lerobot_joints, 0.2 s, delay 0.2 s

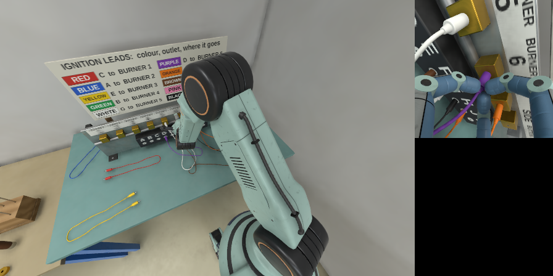R joints -18 36 118 30 -48 34, 622 111 989, 91 -9 -41, 21 -75 62, 9, tips 0 -14 132, 9 5 131, -11 6 131. Torso joints 301. Base. Camera 41 181 1547, 57 -24 -78, -38 -92 0
{"j1.pos": -17.8, "j2.pos": 35.8, "j3.pos": 118.4, "j4.pos": 29.8, "j5.pos": -48.4, "j6.pos": 34.4, "grip.pos": 6, "thumb_x.pos": 0.0, "thumb_y.pos": -13.6, "thumb_z.pos": 131.6, "index_x.pos": 9.2, "index_y.pos": 5.1, "index_z.pos": 130.5, "middle_x.pos": -11.2, "middle_y.pos": 6.3, "middle_z.pos": 131.1, "t1.pos": 301.1, "forward.pos": 0.0, "left.pos": 0.0, "turn_left.pos": 0.0}

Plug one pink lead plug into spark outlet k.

{"j1.pos": -18.7, "j2.pos": 33.2, "j3.pos": 121.3, "j4.pos": 30.8, "j5.pos": -49.0, "j6.pos": 34.1, "grip.pos": 18, "thumb_x.pos": 0.0, "thumb_y.pos": -21.3, "thumb_z.pos": 132.6, "index_x.pos": 18.4, "index_y.pos": 10.1, "index_z.pos": 132.3, "middle_x.pos": -18.0, "middle_y.pos": 10.7, "middle_z.pos": 132.4, "t1.pos": 301.0, "forward.pos": -0.2, "left.pos": 0.0, "turn_left.pos": 0.0}
